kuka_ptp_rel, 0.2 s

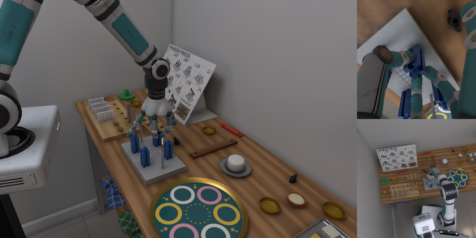R joints -19 22 119 2 38 92, 490 157 904, 1 2 -100, 27 -96 -2, 24, tips 0 -22 146, 89 -29 145, 11 16 146, -11 16 146, -97 -31 142. Torso joints 665. Base. Camera 340 -638 1416, 24 84 -49, 96 -26 3

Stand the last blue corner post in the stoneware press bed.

PTP_REL {A1 0.02, A2 -0.08, A3 0.00, A4 0.00, A5 0.08, A6 -0.02}
GRIP(27.1)
SET_thumb({thumb_x 0.0, thumb_y -2.9, thumb_z 0.4})
SET_index({index_x 1.0, index_y -0.5, index_z -0.5})
SET_middle({middle_x 1.8, middle_y 2.6, middle_z 0.2})
SET_ring({ring_x -1.4, ring_y 2.6, ring_z 0.2})
